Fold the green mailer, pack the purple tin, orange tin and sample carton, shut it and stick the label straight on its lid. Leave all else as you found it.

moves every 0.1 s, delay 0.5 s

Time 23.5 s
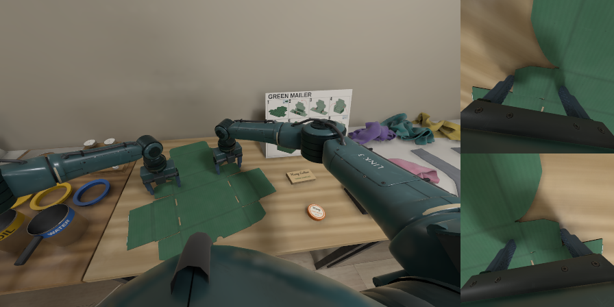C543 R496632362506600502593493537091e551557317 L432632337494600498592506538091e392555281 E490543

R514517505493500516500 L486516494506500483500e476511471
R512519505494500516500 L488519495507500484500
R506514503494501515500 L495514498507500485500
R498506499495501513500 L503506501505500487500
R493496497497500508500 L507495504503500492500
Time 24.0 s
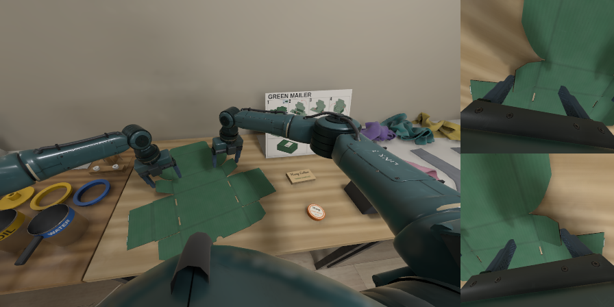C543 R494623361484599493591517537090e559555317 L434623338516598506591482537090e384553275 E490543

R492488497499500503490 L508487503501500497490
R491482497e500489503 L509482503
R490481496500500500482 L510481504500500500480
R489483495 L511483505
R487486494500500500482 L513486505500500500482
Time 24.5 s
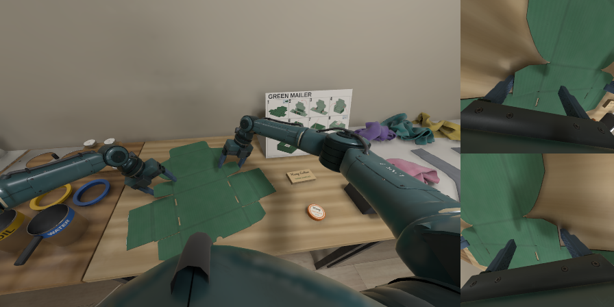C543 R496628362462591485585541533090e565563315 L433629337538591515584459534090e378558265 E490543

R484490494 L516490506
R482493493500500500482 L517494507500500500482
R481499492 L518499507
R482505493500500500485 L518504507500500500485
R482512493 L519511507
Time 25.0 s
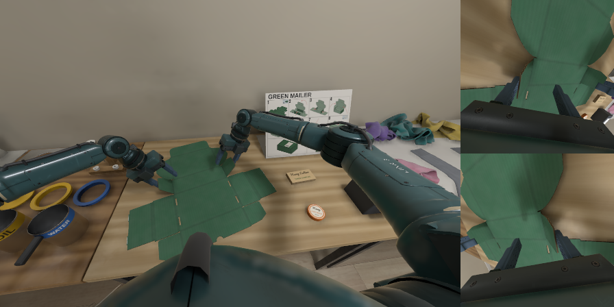C543 R490619360461591485584542534059e565559316 L438619339539591516584458534059e379556268 E490543

R483516493 L517517507e513504513
R485520493 L515521506e513508511
R487522495 L513521506e512509509
R490521496 L510520504e510510506
R494516498 L506516502
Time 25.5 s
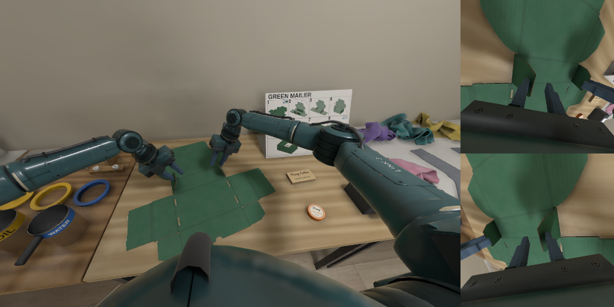C543 R481619356461591485585541534030e561559316 L447619343539591516584458534031e383556273 E490543

R498509499 L503509501
R500502500 L500502500
R503493501 L497493499
R507483503e510490503 L492482497
R516474507e517484504 L483474493
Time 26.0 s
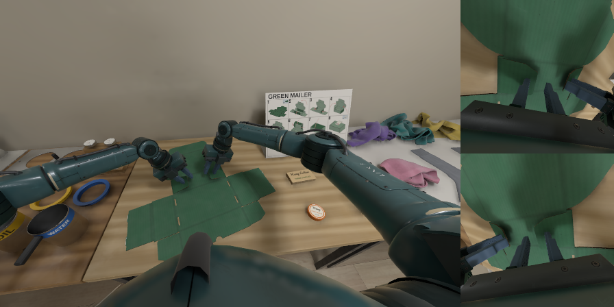C543 R475629353461591484585542534030e554564315 L453629346539591516584458534031e390560278 E490543

R524474509500500500510e521485503 L476474490500500500510
R530482512e522490501 L471482488
R532490509500500500540e522494500 L471491485500500501540
R532500488501500496540 L485500469498500504540
R531506464503500491540 L502506453496500509540
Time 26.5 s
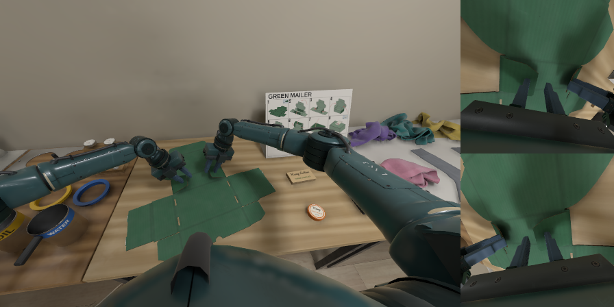C543 R478623355461591485585541534030e557561316 L450623344539591516584458534031e387558276 E490543

R531510451504500489532 L511510444495500511532
R531510451504500489500 L512510443495500511500e493495491
R531511451504500489500 L511511443495500511500e496497495
R531510451504499488500 L511510444496500511500e500500499
R532510450504499488500 L511510443495500512500
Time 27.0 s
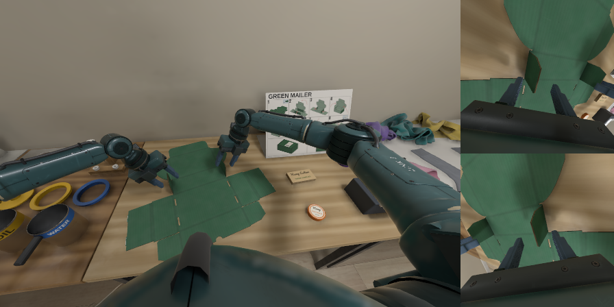C543 R492619354465593486586538534062e568558315 L441619333536592514586462535062e378554267 E490543

R531511453504500489500e519495491 L510511445495500511500
R525515463503500491500 L508515457496500508500
R517518474502500494500 L505518470497500506500
R509519486 L503519484
R503517495 L502517494
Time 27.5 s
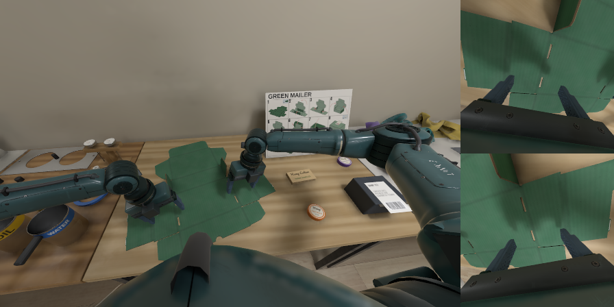C543 R509624328485599494592516537090e587555310 L447625304516598507591483537090e375553263 E490543

R501511499499500499500 L500511499
R500505500 L500505500
hold
hold
R496502499499499501500 L503502501
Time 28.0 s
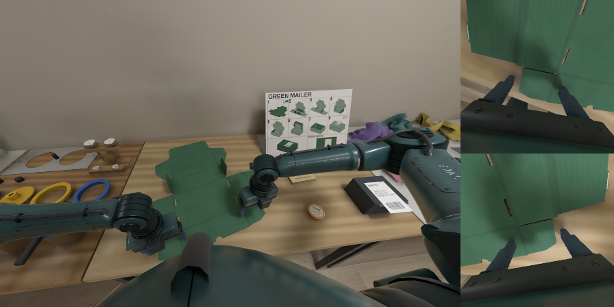C543 R518632314496600499593504537090e593556306 L450633286504600502592496538090e378558266 E490543

R493501499499499502500 L506500501500499498500
R491501498 L508500502
R490501497 L508500502
R493501498500499501500 L506500502501500499500
R495501499500499500500 L503500502500500501500
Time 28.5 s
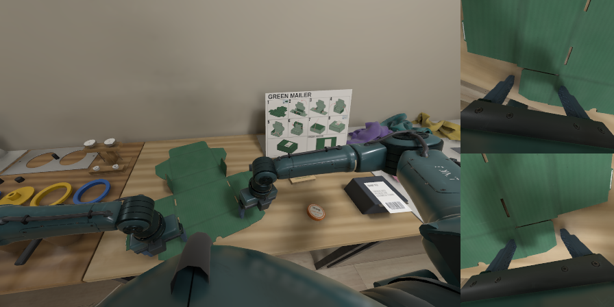C543 R518634314497600499593503537090e592557306 L450634287503600502593497538090e379559266 E490543

R497498499502499494500 L501498501497500506500
R497494499504500490500 L502493502496500510500
R495486498502500494500 L504485502498500506500
R492478497499499502500 L507477503501500498500
R487472495496499510500 L512471505504500490500
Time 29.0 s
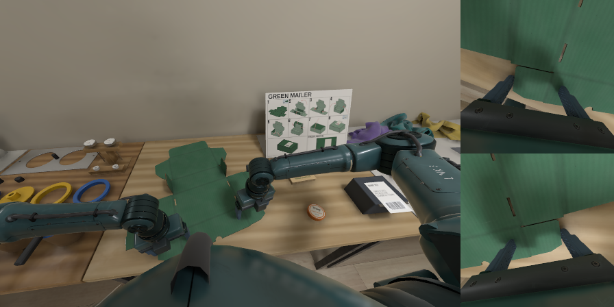C543 R516634313497600499593503538091e590558307 L452634287503600502592496539091e380560268 E490543

R486473494494500514500 L513473506506500486500
R495487498493500517500 L503487502507500484500
R507504503493500517500 L492504497507500483500
R513516506493500517500 L487516495507500483500
R511519505493500516500 L489519496506500484500
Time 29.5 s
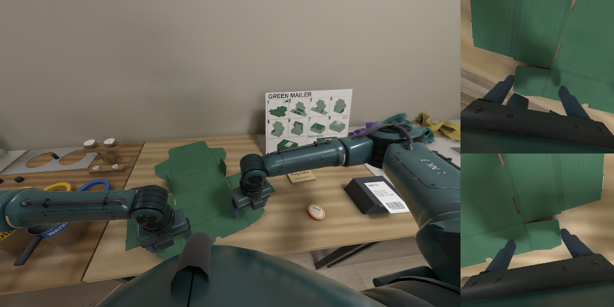C543 R514627312504600501592496538091e585555310 L454627287497600499592504539091e385558274 E490543

R505514502494500515500 L495513499506500485500
R498505500495500513500 L502505502506500487500
R494495498497500508500 L506496503504500492500
R492488497499500503490 L508488503501500497490
R491482497 L509482503
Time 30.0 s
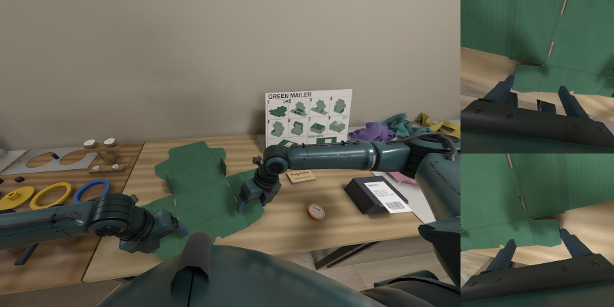C543 R515626312476596489589527536090e599556302 L453626287525596510589473537090e372557257 E490543

R490481496500500500483e496491506 L509481504500500500478
R489483495 L511484504
R487486495500500500483 L513487505500500500483
R485490494 L515490506
R483494493500500500482 L516493507500500500483e511500522
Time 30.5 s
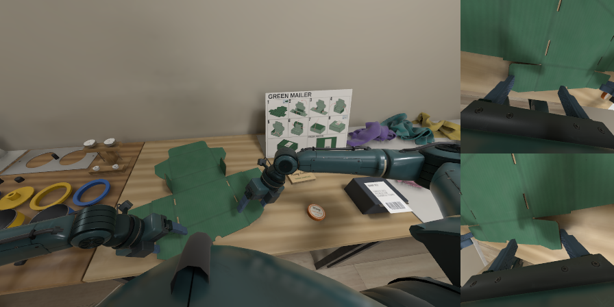C543 R513624312461591484584542535080e604557297 L455624288539591516583458535080e368556247 E490543

R482500492 L518499508
R482505493500500500484 L518505508500500500484
R483511493 L517511507
R484516493 L517516507
R485520493 L516520506
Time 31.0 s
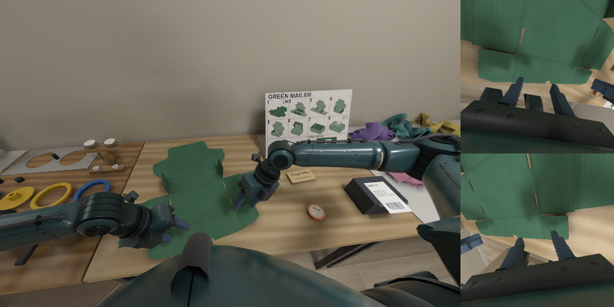C543 R507618309461591484584542535050e601555300 L461618290539591516583457535050e370556253 E490543

R486521494 L514521506
R490519496 L509519504
R495516497 L505515502
R498509499 L502509501
R500501500 L500501500
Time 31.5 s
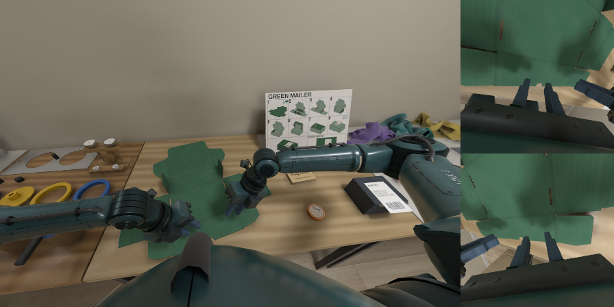C543 R498623305462591484584542535030e594559305 L470623294539591516584458535030e377560264 E490543

R503489502 L497490498
R508480504e509485500 L492480497
R516475507 L483475494
R524475510500500500510 L476475490500500500510
R528481512 L472482488
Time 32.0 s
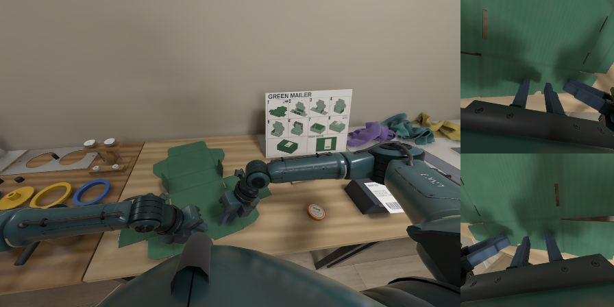C543 R494630304461591484584542534030e589564306 L474631296539591516584458535030e382566267 E490543

R528490511 L472490488
R518496508 L481496492
R508499503 L492499497
hold
hold
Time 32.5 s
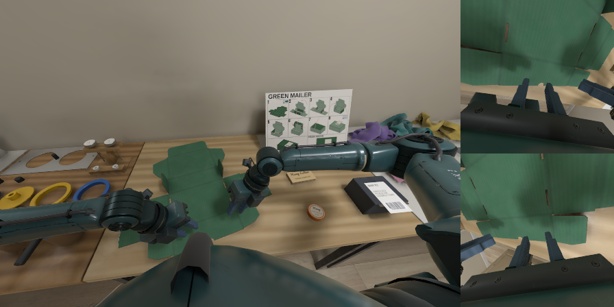C543 R504619308461591484584542534040e598556302 L464619292539590517583457535040e373557258 E490543

hold
R510505504499501502500 L479505495501501498500
R520510507498503505500 L457510489502503495500
R525512508498504507500 L446512486502503493500
R524514508497503507500 L450514487502503493500
R516522507497502506500 L467522492502502494500
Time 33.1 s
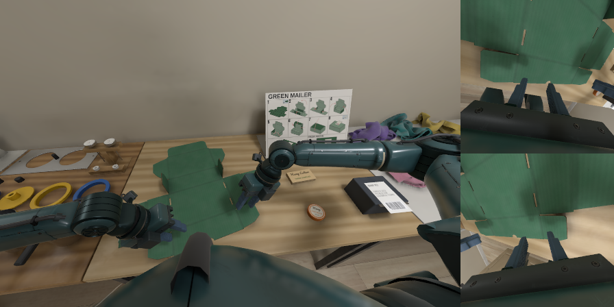C543 R508618310461591484584542535040e602555300 L459618290539590517583457535040e370555252 E490543

R506528503498500504500 L487528498502501495500
R495520498500500502500 L505520502
R487507495500500501500 L514507505
R484496494500500500500 L516495506500500501500
R485490495501500499500e493496509 L513490506499500502500
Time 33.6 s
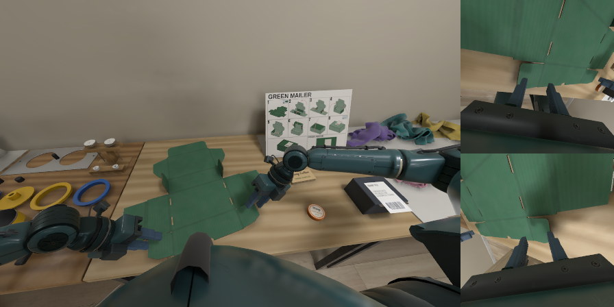C543 R518623313453587483581550529040e610556292 L440623285547586517581449531040e363549228 E490543

R486484496502500496500 L512483505499500504500
R485480494502500494500 L514480504499500506500e502496519
R483481494503500493500 L517481506497500508500e504499528
R481484493503500492500 L519484507497500508500e507501534
R478487492 L521487508498500505500e509503533
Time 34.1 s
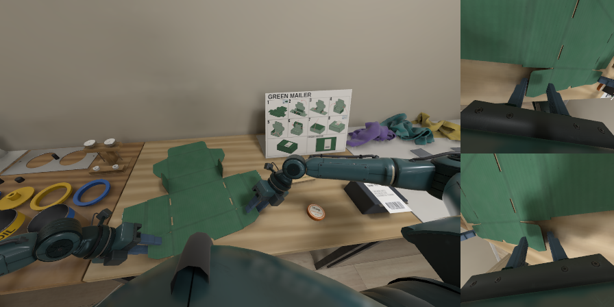C543 R515630312450584481580554528040e608560292 L441630286551584518579446529040e363552230 E490543

R476490492 L522490508e511506529
R475495491 L525496509e512508529
R475501491500500500490 L525502509500500500490
R478508492 L522509508
R482515493 L519514507
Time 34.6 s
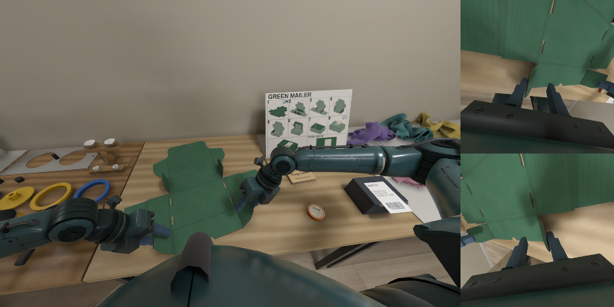C543 R506620308460591486585542530040e599556301 L450620289540590515585457531040e366552245 E490543

R484520494 L517519506
R486522494 L514522505
R490520496 L510520503
R494516498 L506516502
R498509499 L503509501
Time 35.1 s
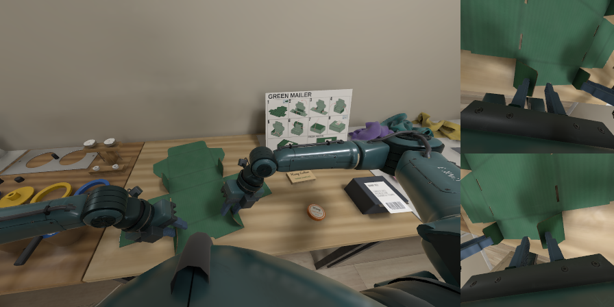C543 R495619305461591486586541531030e591558307 L461620293539591514585458531030e372555256 E490543

R500503500 L500501500
R503494501 L497492499
R508483503 L492482497
R517475506 L483474494
R525474509500500500510 L475474491500500500510
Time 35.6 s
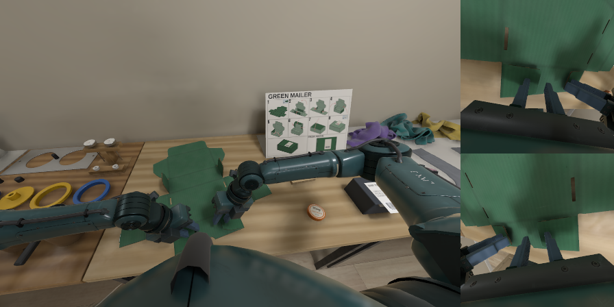C543 R488629303461591486586542530030e584565308 L467630296539591514585458531030e377562263 E490543

R529482510 L471482489
R528490510 L472491490
R518495507e516490492 L481496494
R507498503 L492498497
hold
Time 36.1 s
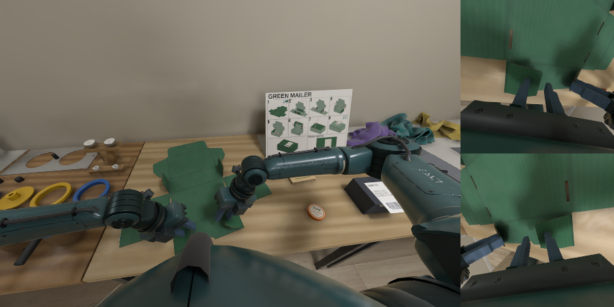C543 R493622304461591486586542530030e591559306 L462622294540591515585458531030e372556256 E490543

hold
R500500500
hold
R501501500502500500486 L500498501500500500540
R502504500513502500500 L499485503500498500540
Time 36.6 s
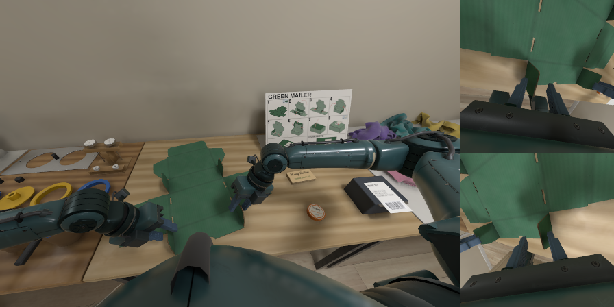C543 R503618308461591486586542530040e598555303 L453618290540591514585458531040e367552247 E490543

R502506500524505499500e503499498 L499470504500496501540
R502507499530506499500 L498471508498490501540
R502506500532506500500 L497484514496482502540
R502506501532506500500 L495494520495476503500
R501506502533506500500 L495496521495474503500e506495518
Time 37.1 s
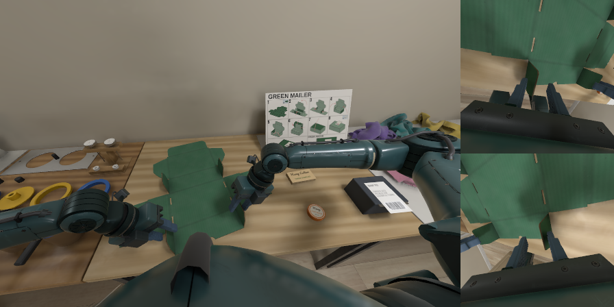C543 R503618308461591487586541531036e598555303 L453618290540591514585458531041e367552247 E490543

R501506502534506500500 L495496522495474503500
R502507502535507500500 L494497523495472503500
R502507502535507500474 L494497525495470503500
R501504500525505500500 L494496525495470504500
R500500500 L494496525494470504500
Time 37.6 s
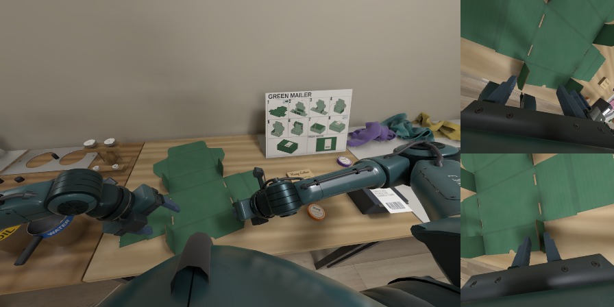C543 R504622307464584542590520539026e596565301 L451607297532593520574463557091e368548252 E490543

R500499501 L494496525494469503500
L493497525494469503500
R504500499500503500500 L494496526495469504500
R509500498500506500500 L494496524495471504500
R511500497500508500500 L496497516497481502500e512496514
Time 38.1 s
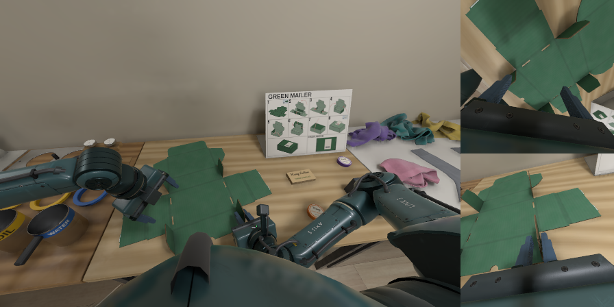C543 R505625308470552580594501534013e587582297 L448606308516596523541472587099e373547261 E490543

R511500497501508500500 Le505496506
R510500497501508499500 L500500500500499500500
R509500497500508500500
R505500498500505500500
R502500500500502500500
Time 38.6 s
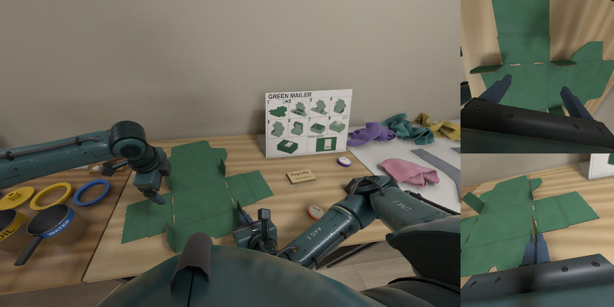C543 R507625307474550582595500530002e587583296 L445604321499599517489483598099e382547273 E490543

hold
hold
hold
R500497505488501498500 L502502501500500500508
R499494509476501495500 L505504502
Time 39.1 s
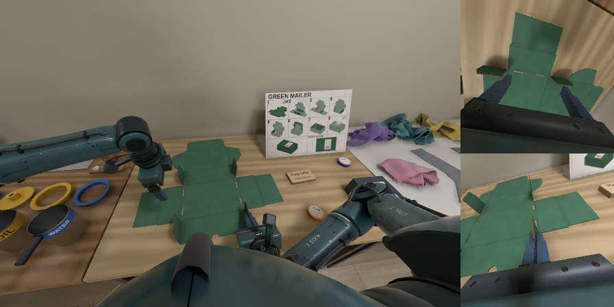C543 R511625306485550585599500517002e586587294 L445604323497599515482484597099e383546275 E490543

R498494512470500494500 L506504503
R498495513468500494500e506479511 L505503502
R498496513466501494500 L505503502
R498498514464501494500 L505504502
R498500515462501493500 L505504502
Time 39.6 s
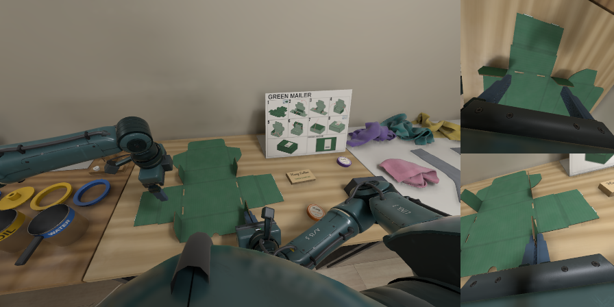C543 R512624308487560579599500516002e587586295 L445604323497599516483484597105e383546275 E490543

R498503516461501493500 L505504502
R497505516460501493500 L505505503501500500500
R497508516461501493500 L503511502502501501500
R498511514465500493500 L501516501503501501500
R498511510472500495500 L500518500505500501500
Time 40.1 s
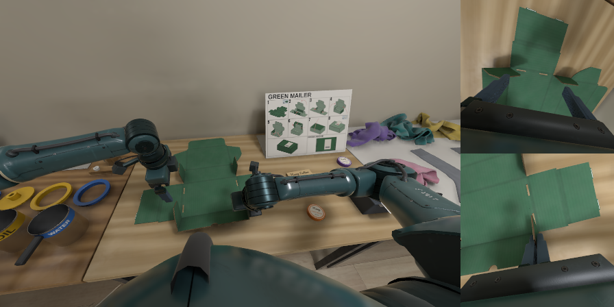C543 R510621316496597525599499517002e588572303 L448606324497599516483484597107e386548278 E490543

R499511506480500496500e475497508 L500515500506499500500
R500509503490500497500e486493507 L500509500504500500500
Re496494504
hold
R501506499500501499500
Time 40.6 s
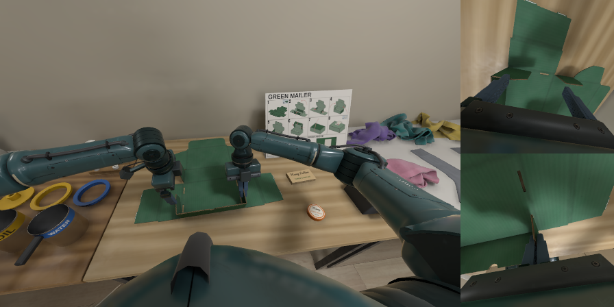C543 R509622323506593464599500517002e575571309 L450611325496598519484481597107e387550278 E490543

hold
hold
R500503500500500499532
R500502504501500499500 L500507498
R497503521505500500500 L500506503
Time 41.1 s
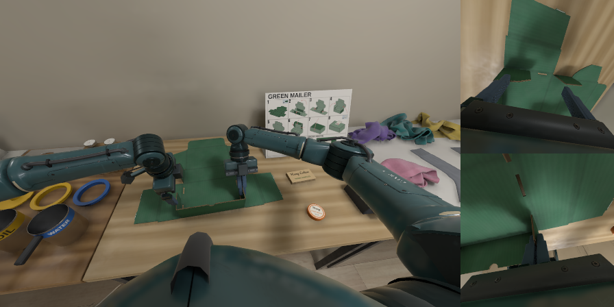C543 R508623325508587451598500517002e568568313 L449613326496597524483476596105e386551278 E490543

R494506540508500501500 L499506508
R491506551510500501500 L499505508
R491504553511500501500
R491502554511500501500
R492502552511500501500
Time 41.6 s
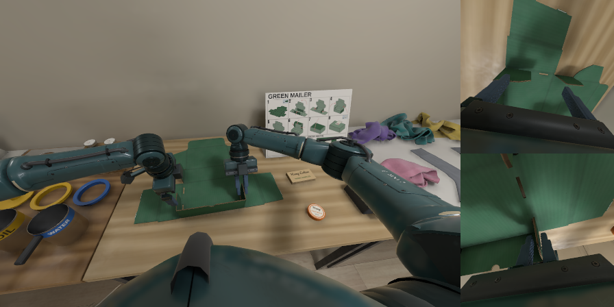C543 R508623326508587452599500517021e568568313 L450612325497597522484478596107e386551278 E490543

R493502543509500501500
R494502534507500501500
R495501529507500501500
R496501526506500500466
R498501517504500500500
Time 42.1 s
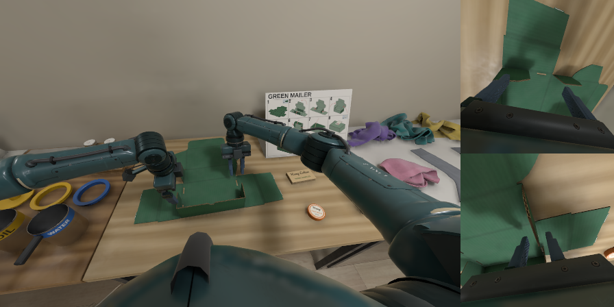C543 R503625355505595469599500516034e550562316 L449613327496597522484478596107e387551278 E490543

hold
R500501502
hold
hold
R501500501
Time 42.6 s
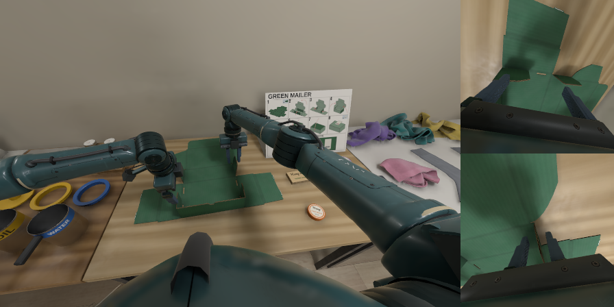C543 R501625368504598478599500516030e535559315 L449613327496597522484478596107e387551278 E490543

hold
hold
R501499501504500500500
R501498499507500501500
R502497498508500501500e543501506
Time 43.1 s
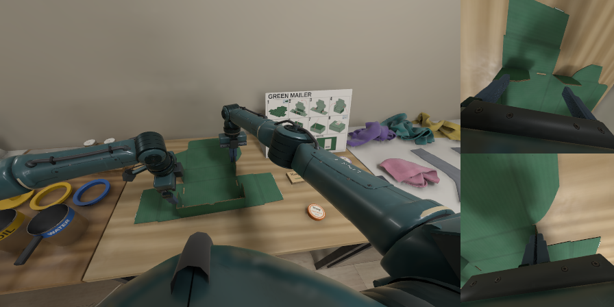C543 R501625369504598479599500516002e532558314 L450613327496597522484477596107e387551278 E490543

R501497498508500501500
R501496498510500501500
R501495495515500502500
R502493493519500503500
R502492491521500504500
R501492490523499505500
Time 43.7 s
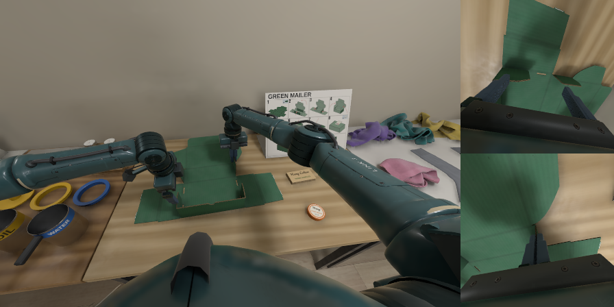C543 R501624368502599489599499516002e548559317 L450613327497597522484477596107e387551278 E490543

R502492486528499505500
R502491482533499506500e538501489
R502493478535499506500e532505488
R502497477535499506500e522515487
R501500477533498506500e515522487 L500505501500500500500
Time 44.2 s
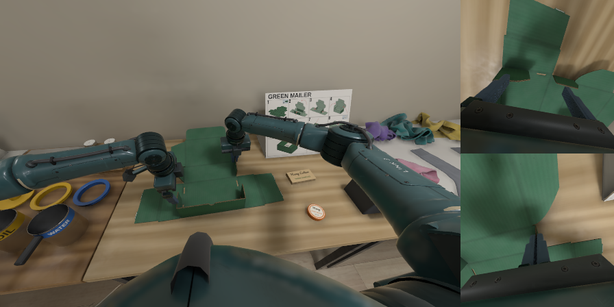C543 R502620364498597523599499515002e569559315 L450613327496597522484477596107e387551278 E490543

R501503479527498505500 L500508501496500500500
R500505484519498504500 L500510501492500499500e504500504
R499506491509498502500 L500512501489499498500
R498506496501499500500 L500512501490499498500
L500510500495500499500
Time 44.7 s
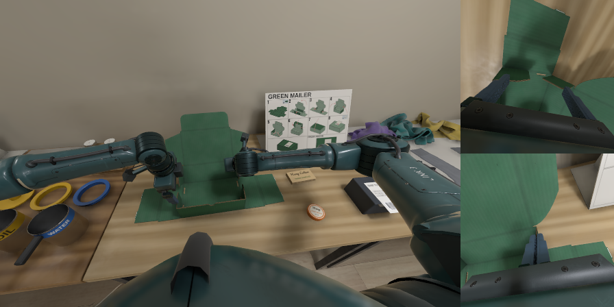C543 R504616356490567573599499514002e582562310 L450613327496597522484478596107e387551278 E490543

R497506498497499499528
hold
R499504500
hold
hold
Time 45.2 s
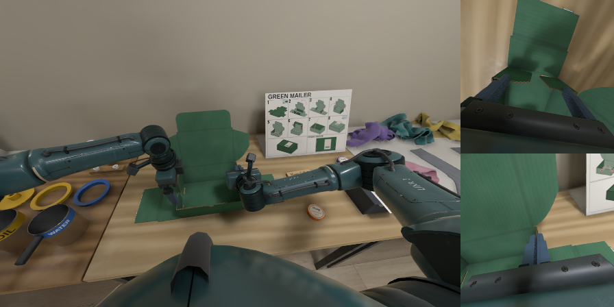C543 R504615351487545588599500515002e584570306 L450615328499600506483494598107e390552281 E490543

hold
R501499498498500499500
R502491490494500498500
R503483484491500498500
R503480481489500498500 L499510496498500501500
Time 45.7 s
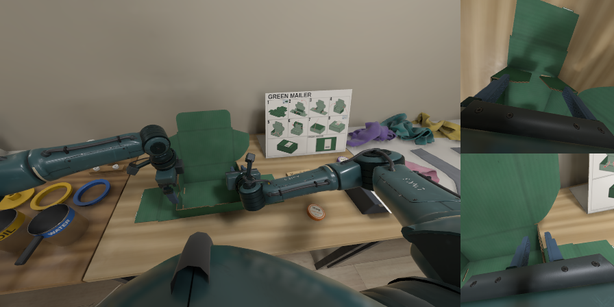C543 R504616350486547587599501516030e584569306 L450615328500600507484493598108e390551281 E490543

R503484484490500498500 L499510494497500501491
R501491492494500498500 L499511493496500500500
L500511493495500500484
L499511494494500500500
L499510495495500500493
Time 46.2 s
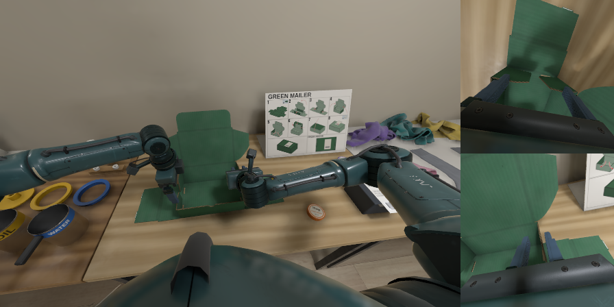C543 R505611345486555582599500516030e586567307 L450615328500600507483493598108e390551281 E490543

L499510496496500500500
hold
hold
hold
hold
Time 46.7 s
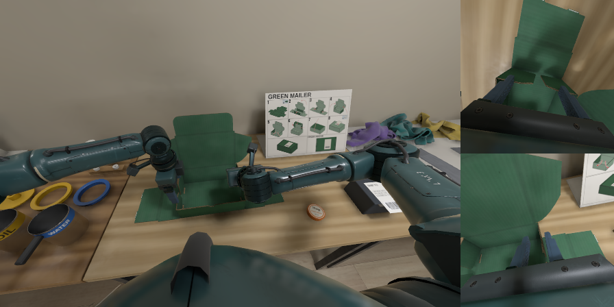C543 R505608342487562578599500516030e587564307 L450616325500600502483498599083e390552281 E490543

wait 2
R500501501
R500501502
hold
R500501501
hold
R501501501499501500470
R517502500492501498500 L499509499
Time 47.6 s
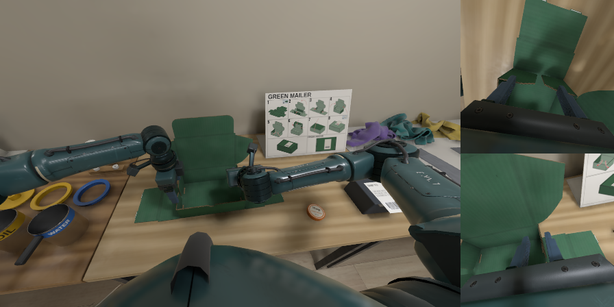C543 R505608342487562578599500516030e587564307 L450616325500600501483500599083e390552281 E490543

R537504498482501496500 L499510499498500500485
R550504497477501496500 L499511498
R552504497475501496500
R550507497474501495500 L499509498
R549511498474501495500
R545521499473502495500
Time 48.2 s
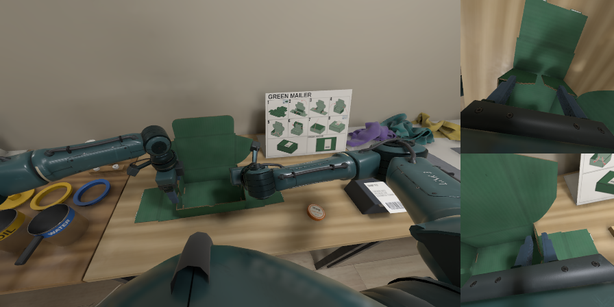C543 R510608342489568573599499515014e589563307 L450616325500600500483500599083e390552281 E490543

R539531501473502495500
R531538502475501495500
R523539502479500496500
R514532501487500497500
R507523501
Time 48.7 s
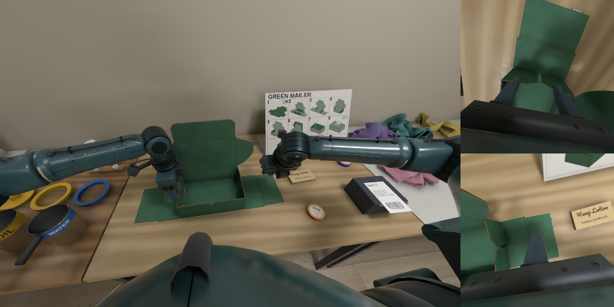C543 R539614340498595531599498514000e609551294 L450617325501600499483501599068e390553281 E490543

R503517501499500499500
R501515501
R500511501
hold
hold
